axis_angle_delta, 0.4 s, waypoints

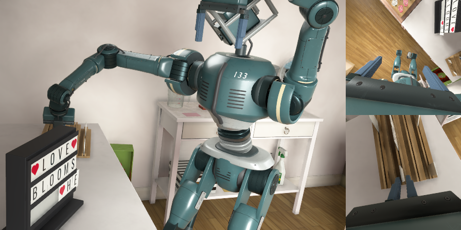R 381 -542 101, -33 -37 -87, -75 66 0, 15. L 399 121 556, 0 0 -100, 0 -100 0, 110. Base. Camera 1288 646 637, -78 -56 -28, -61 79 11

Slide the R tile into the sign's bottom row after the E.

right position: 0.0 0.0 0.1; gripper: 0.0
left position: 0.0 0.0 0.0
base: 0.0 0.0 0.0
